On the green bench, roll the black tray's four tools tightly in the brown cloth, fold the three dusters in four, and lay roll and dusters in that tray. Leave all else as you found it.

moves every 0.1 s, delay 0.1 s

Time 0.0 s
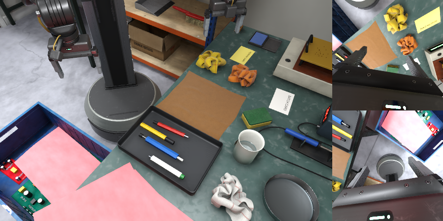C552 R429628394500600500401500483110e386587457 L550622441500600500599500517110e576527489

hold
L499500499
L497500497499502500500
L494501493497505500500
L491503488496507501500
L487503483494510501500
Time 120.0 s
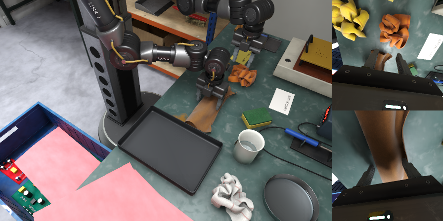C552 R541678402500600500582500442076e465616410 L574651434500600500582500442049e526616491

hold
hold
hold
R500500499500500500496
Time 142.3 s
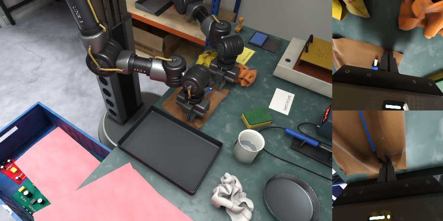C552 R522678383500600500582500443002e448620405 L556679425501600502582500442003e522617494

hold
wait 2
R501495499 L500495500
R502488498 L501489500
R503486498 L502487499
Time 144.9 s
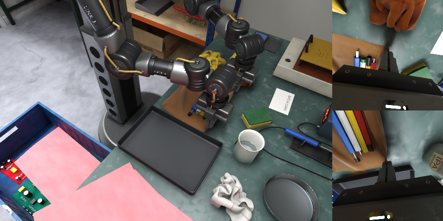C552 R539671370500600500582500443002e467615398 L570672415503600504581500442003e533611481

R508515495 L508513496
R506513496 L506512497
R503510497500500500510 L504509498500500500510
R501505498500500500507 L502504499500500500506
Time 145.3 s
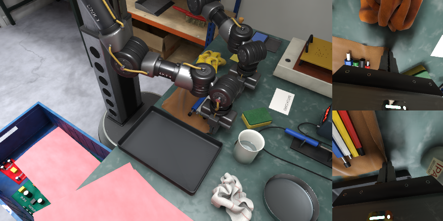C552 R542677368500600500582500443002e471613398 L573677414503600504581500442003e536609479

R501501499 L501501500
hold
L500500500500500500497
hold
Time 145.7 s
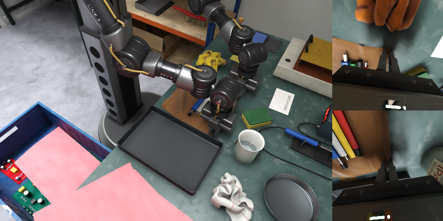C552 R542678367500600500582500443008e472613398 L574678414503600504581500442006e536609478

R500500500500500500506 L500500500500500500508
hold
hold
hold
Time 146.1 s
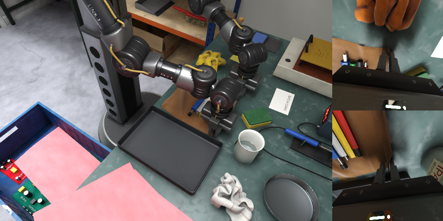C552 R542678367500600500582500443014e472613398 L574678414503600504581500442013e536609478

R500498500 L500498500
R500492501 L501494500
R500486501 L501489500
R500482501500500500503 L501484500500500500503
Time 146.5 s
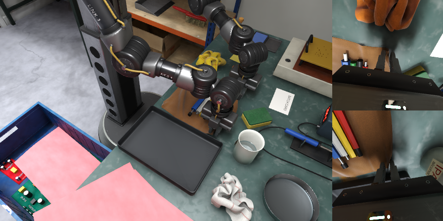C552 R542676368500600500582500443014e471613397 L574676413503600504582500442013e536609479

R501481501500500500504 L501480500500500500505
R501486504 L501480503
R501492507500501500503 L502482507499500501500
R500495512 L503483512
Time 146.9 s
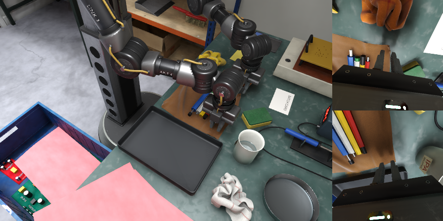C552 R542669369500600500582500443021e470613397 L575668414503600504581500442018e535610480

R501496518 L504483517499500501505
R501497524 L505483522499500501500
R501497527500499500505 L506483526499500501500
R501498531 L506483530499500501500
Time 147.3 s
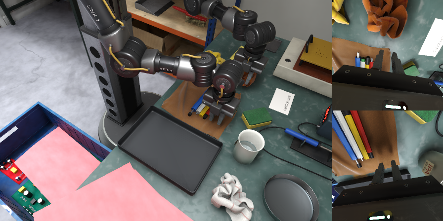C552 R543667376500600499581500442021e469614399 L576662421501600502581500442023e532612484

R502498535 L506484530499500501500
R501499540 L504490520e496505510
R501499539 L501497507500500500503
R501500525501500500500
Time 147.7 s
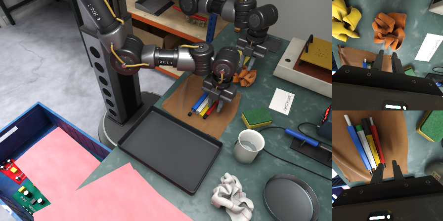C552 R544667393500600499582499443026e467615404 L579655432500600500581500442023e528615489

R501500508501500500503
hold
hold
hold
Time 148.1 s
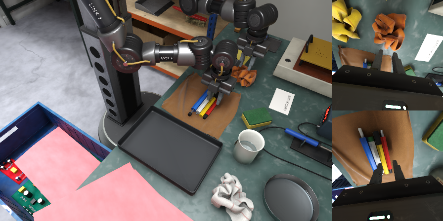C552 R544667397500600500582500443029e468615405 L579655432500600500581500442026e529615489

hold
hold
hold
R500503502 L500500500
R501506505500500500504
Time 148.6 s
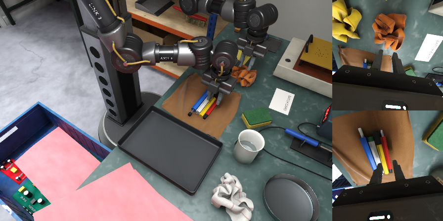C552 R544667397500600500582500443029e468615405 L579655432500600500581500442026e529615489

R501508506
R502507505500500500507
R501507505
R501506504
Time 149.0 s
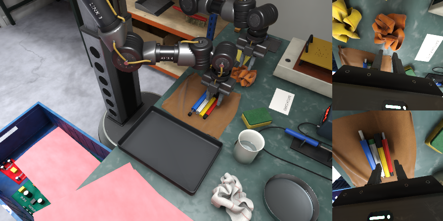C552 R545670399500600500582500443036e468615407 L579655432500600500581500442026e529615489

L500500500
R500501500
hold
R500500500500500500503
R500501500
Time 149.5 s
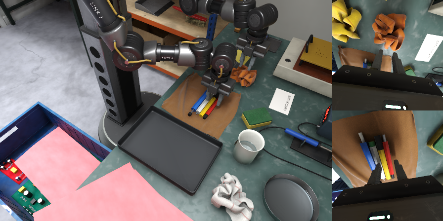C552 R545671400500600500582500443037e468615407 L579655432500600500581500442026e529615489

R500504501
R500506501e497501500
R500506501
R499505500
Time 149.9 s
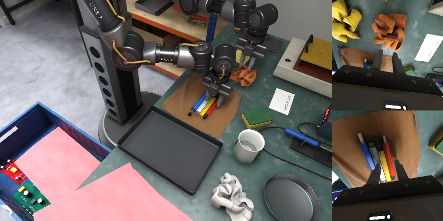C552 R545673400500600500582500443039e468615408 L579655432500600500581500442026e529615489

R500505500
R500505500
R501504500
R501503499
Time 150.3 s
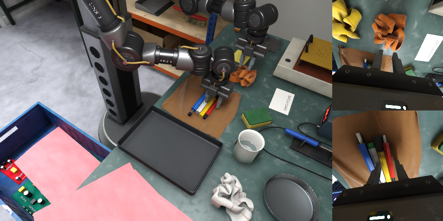C552 R545675400500600500582500443039e468615408 L579655432500600500581500442026e529615489

R501505499
R501505499
R501504499
R502502499
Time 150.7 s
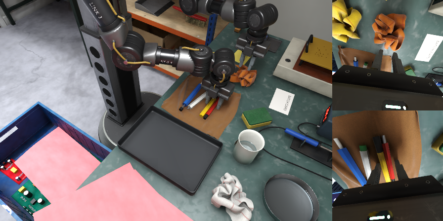C552 R546677400500600500582500443039e469615407 L579655432500600500581500442026e529615489

R502502499
R502502498
R502502498e502499495
R502502499e502499494
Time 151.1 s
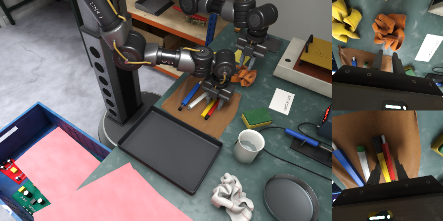C552 R546678399500600500582500443039e469615407 L579655432500600500581500442026e529615489

R501502498
R501502499
R501502499
hold
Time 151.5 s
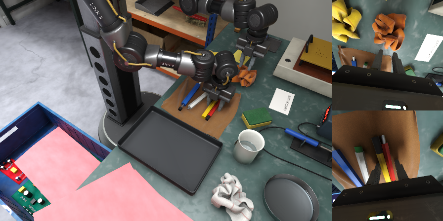C552 R547679399500600500582500443039e470614406 L579655432500600500581500442026e529615489

R501501499
hold
hold
R500500501500500500497
R499500501
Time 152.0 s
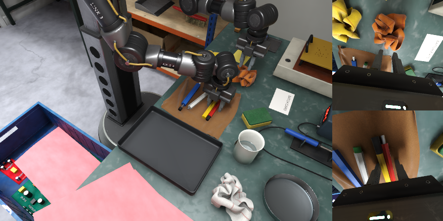C552 R547679399500600500582500443039e471614405 L579655432500600500581500442026e529615489

R498500501
R498500501500500500497
R498499501
R498499501500500500497
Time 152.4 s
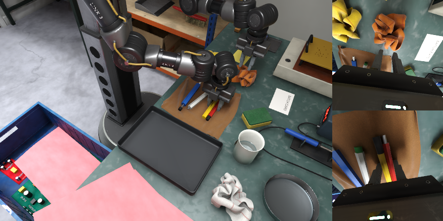C552 R547679399500600500582500443033e470614406 L579655432500600500581500442026e529615489

R498500501
R499501501500500500497
hold
hold
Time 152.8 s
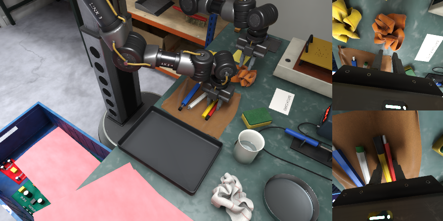C552 R546679399500600500582500443030e469615406 L579655432500600500581500442026e529615489

hold
R499501500500500500497
hold
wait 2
R500499500
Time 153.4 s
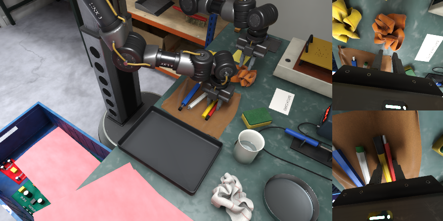C552 R546679399500600500582500443030e469615406 L579655432500600500581500442026e529615489

R501498500
R502496499
R502495499
R501496499
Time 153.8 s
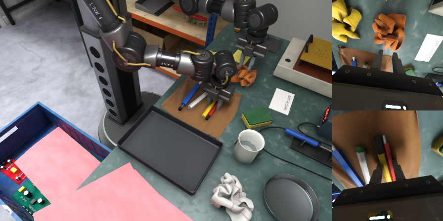C552 R547678399500600500582500443030e470615406 L579655432500600500581500442026e529615489

R501497499
hold
hold
R500499500
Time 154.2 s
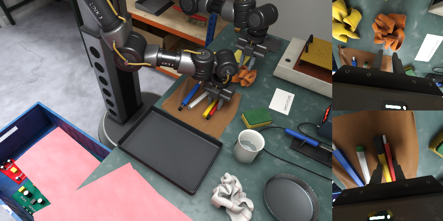C552 R547677399500600500582500443030e470615406 L579655432500600500581500442026e529615489

hold
hold
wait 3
Re502499496
R502500499
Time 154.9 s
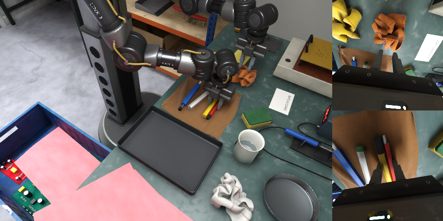C552 R547677399500600500582500443030e470614405 L579655432500600500581500442026e529615489

R505500496
R507500496
R507500495
R507500495
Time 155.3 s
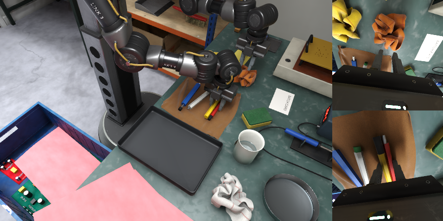C552 R549677398500600500582500443030e473613404 L579655432500600500581500442026e529615489

R506500496
R505500497
R504500497
R503501498
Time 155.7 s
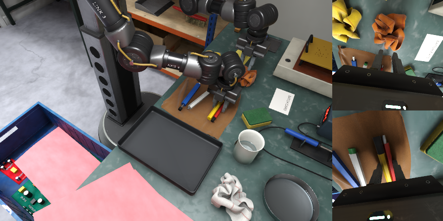C552 R551677396500600500582500443030e476612403 L579655432500600500581500442026e529615489

R502501499
R502502499
R502502499
R501502499
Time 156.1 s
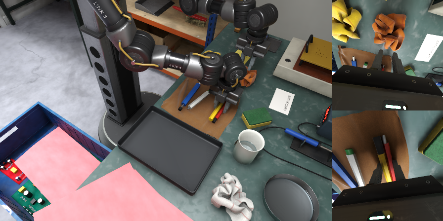C552 R553678395500600500582500443030e477611402 L579655432500600500581500442026e529615489

R501502499
R501502499
hold
R499501500500500500503
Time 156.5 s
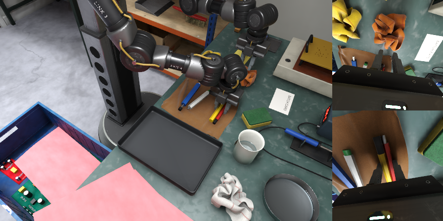C552 R553679395500600500582500443030e477611402 L579655432500600500581500442026e529615489

hold
R500500500500500500505
hold
hold
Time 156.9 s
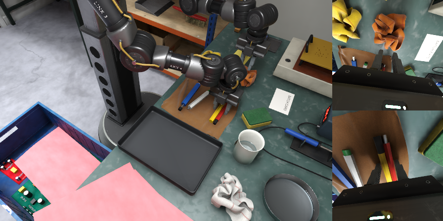C552 R553679395500600500582500443038e477611402 L579655432500600500581500442026e529615489

hold
R500495501499500501500
R500490501498500502500
R500488500497500502500
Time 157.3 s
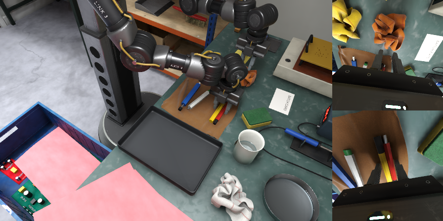C552 R553677395499600498582500443038e478611402 L579655432500600500581500442026e529615489

R500490500497500502500
R500492500497500502500
R499493500498500502509
R495494501498500501500
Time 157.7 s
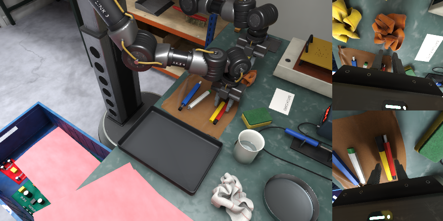C552 R553673395496600494582500443039e478610401 L579655432500600500581500442026e529615489

R491495504498500501518
R484496507
R480496509499500501509
R478498511
